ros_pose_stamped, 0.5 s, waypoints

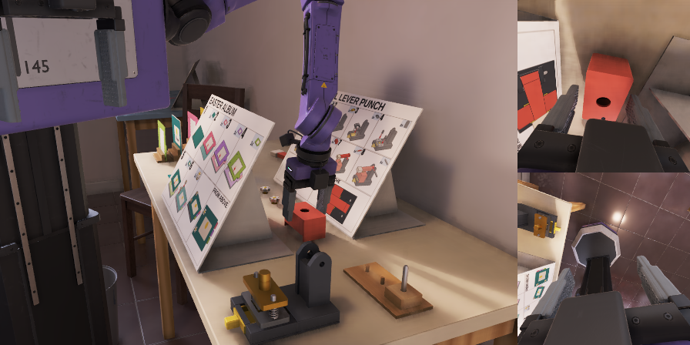R 334 -132 1133, 0 0 -100, 0 -100 0, 94. L 261 402 829, -18 10 -98, -47 -88 0, 72. Base. Camera 733 -337 1190, -60 74 -30, 78 63 -1
right_pose: {position: {x: 0.3340, y: -0.1315, z: 1.1335}, orientation: {x: 1.000, y: 0.001, z: 0.000, w: 0.000}}
right_gripper: {position: 0.0940}
left_pose: {position: {x: 0.2611, y: 0.4018, z: 0.8292}, orientation: {x: -0.965, y: 0.241, z: 0.102, w: 0.026}}
left_gripper: {position: 0.0721}
base: {forward: 0.0000, left: 0.0000, turn_left: 0.000}

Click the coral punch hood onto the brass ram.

right_pose: {position: {x: 0.3338, y: -0.1320, z: 1.1337}, orientation: {x: 1.000, y: 0.001, z: 0.000, w: 0.000}}
left_pose: {position: {x: 0.2606, y: 0.4018, z: 0.8188}, orientation: {x: -0.965, y: 0.241, z: 0.099, w: 0.030}}
